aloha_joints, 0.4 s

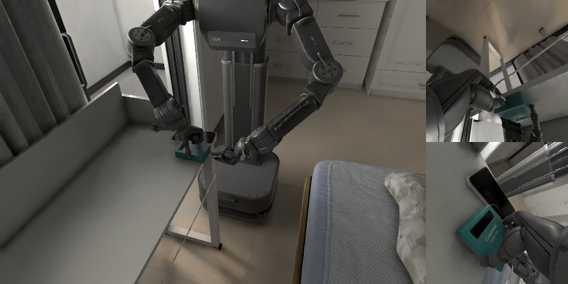R joints 81 13 -116 62 -52 70 32, 501 -32 772, 19 29 -94, -98 5 -19, 48, tips 13 -1 105, 13 81 105, 5 37 55, -8 33 49, -17 32 45. L joints 54 36 -84 73 122 -51 109, 502 45 765, 4 -100 -7, 24 -6 97, 0, tips 12 -32 104, 14 -45 106, 5 -37 54, -8 -33 49, -18 -31 46. Torso joints 695. Camera 1217 327 1414, -74 -29 -61, -33 94 -6
[0.934, 0.621, -1.459, 1.271, 2.124, -0.894, 1.902, 0.00, 0.012, -0.032, 0.104, 0.014, -0.045, 0.106, 0.005, -0.037, 0.054, -0.008, -0.033, 0.049, -0.018, -0.031, 0.046, 1.418, 0.229, -2.018, 1.084, -0.910, 1.223, 0.553, 0.59, 0.013, -0.001, 0.105, 0.013, 0.081, 0.105, 0.005, 0.037, 0.055, -0.008, 0.033, 0.049, -0.017, 0.032, 0.045, 0.695]

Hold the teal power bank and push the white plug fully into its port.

[0.936, 0.612, -1.460, 1.271, 2.120, -0.891, 1.911, 0.00, 0.014, -0.049, 0.098, 0.017, -0.027, 0.098, 0.005, -0.037, 0.054, -0.008, -0.033, 0.049, -0.017, -0.031, 0.046, 1.415, 0.230, -2.018, 1.084, -0.912, 1.216, 0.551, 0.41, 0.015, 0.040, 0.100, 0.016, 0.036, 0.099, 0.005, 0.037, 0.054, -0.008, 0.034, 0.049, -0.017, 0.032, 0.045, 0.695]
